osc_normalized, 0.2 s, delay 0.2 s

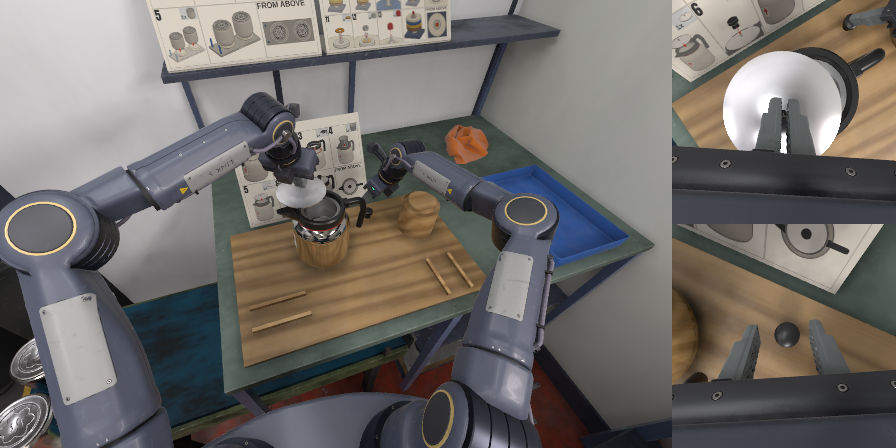R 698 -240 103, 35 26 -90, 59 -80 0, 45. L 594 -28 278, 37 -19 -91, -46 -89 -1, 5. Base. Head -10 48. Camera 52 -15 720, 66 -12 -74, -18 -98 0

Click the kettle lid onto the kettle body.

[0.000, -0.002, 0.000, 0.000, 0.000, 0.000, 0.18, 0.000, -0.039, -0.087, 0.000, 0.000, 0.000, 1.00, 0.000, 0.000, 0.000, 0.000, 0.000]
